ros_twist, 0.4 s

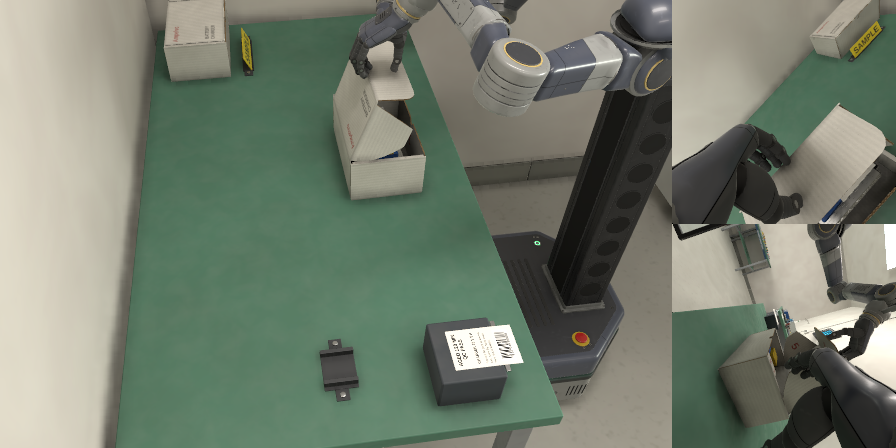R 445 -245 128, 50 48 -72, -29 88 38, 96, tips 15 -12 123, 21 106 124, 4 107 125, -13 107 122, -28 104 102. L 493 -14 266, -7 1 -100, -97 22 7, 39, tips 15 -18 125, 20 -69 124, 4 -74 125, -13 -76 121, -28 -78 109. Base. Camera 719 1129 1019, -8 -69 -72, -99 13 -1

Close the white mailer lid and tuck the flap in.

right_twist: {linear: {x: -0.002, y: -0.002, z: 0.000}, angular: {x: 0.00, y: 0.00, z: 0.00}}
right_gripper: {position: 0.096}
right_thumb: {thumb_x: 0.000, thumb_y: 0.000, thumb_z: 0.000}
right_index: {index_x: 0.000, index_y: 0.000, index_z: 0.000}
right_middle: {middle_x: 0.000, middle_y: 0.000, middle_z: 0.000}
right_ring: {ring_x: 0.000, ring_y: 0.000, ring_z: 0.000}
right_little: {little_x: 0.000, little_y: 0.000, little_z: 0.000}
left_twist: {linear: {x: -0.020, y: -0.003, z: -0.084}, angular: {x: -0.10, y: -0.42, z: 0.00}}
left_gripper: {position: 0.044}
left_thumb: {thumb_x: 0.000, thumb_y: 0.000, thumb_z: 0.000}
left_index: {index_x: 0.002, index_y: -0.008, index_z: -0.003}
left_middle: {middle_x: -0.002, middle_y: -0.004, middle_z: 0.001}
left_ring: {ring_x: 0.000, ring_y: 0.000, ring_z: 0.000}
left_little: {little_x: 0.000, little_y: 0.000, little_z: 0.000}
cmd_vel: {linear: {x: -0.001, y: 0.000}, angular: {z: -0.001}}
